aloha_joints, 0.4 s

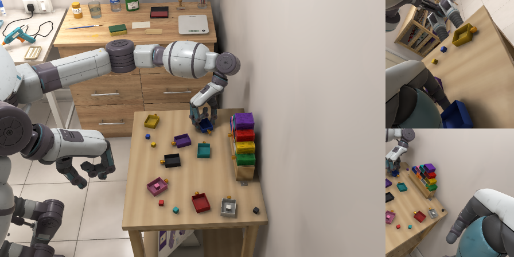R joints 153 72 -62 117 106 -97 28, 545 -315 1208, 0 1 -100, 91 42 0, 11, tips 21 35 153, 23 80 154, 9 54 92. L joints 122 38 -77 62 121 -110 -133, 835 251 832, 11 -29 -95, 94 35 0, 25, tips 21 -27 153, 22 -89 155, 9 -55 83. Torso joints 238. Base. Camera 744 -831 1834, 3 72 -69, 100 -5 -1
[2.135, 0.656, -1.350, 1.074, 2.105, -1.915, -2.329, 0.21, 0.021, -0.027, 0.153, 0.022, -0.089, 0.155, 0.009, -0.055, 0.083, 2.662, 1.257, -1.076, 2.046, 1.854, -1.695, 0.481, 0.10, 0.021, 0.035, 0.153, 0.023, 0.080, 0.154, 0.009, 0.054, 0.092, 0.238, 0.000, 0.000, 0.000]

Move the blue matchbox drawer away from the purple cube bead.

[2.124, 0.651, -1.347, 1.060, 2.106, -1.917, -2.339, 0.23, 0.021, -0.025, 0.153, 0.022, -0.090, 0.155, 0.009, -0.055, 0.083, 2.662, 1.256, -1.077, 2.046, 1.854, -1.695, 0.482, 0.10, 0.022, 0.035, 0.153, 0.023, 0.080, 0.154, 0.009, 0.054, 0.092, 0.238, 0.000, 0.000, 0.000]
